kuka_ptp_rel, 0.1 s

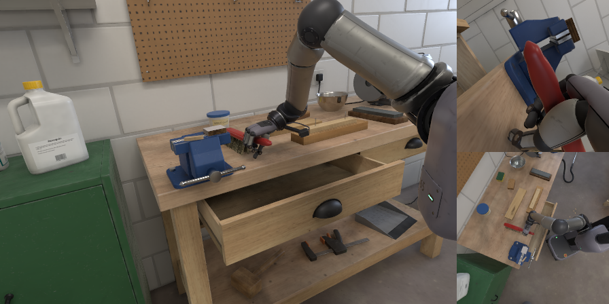R joints 132 -2 -44 113 -73 84 27, 492 -266 903, 42 16 -89, 61 68 41, 0, tips 13 15 104, 16 25 82, 4 22 73, -7 20 73. Torso joints 679. Camera 265 422 1176, 37 -87 -34, -93 -36 -10

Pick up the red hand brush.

PTP_REL {A1 0.13, A2 -0.14, A3 -0.04, A4 0.05, A5 -0.02, A6 -0.01, A7 0.14}
SET_index({index_x 0.0, index_y 0.1, index_z -1.5})
SET_middle({middle_x -0.1, middle_y 0.4, middle_z -1.3})
SET_ring({ring_x 0.2, ring_y -0.7, ring_z -3.1})
SET_torso({t1 0.9})
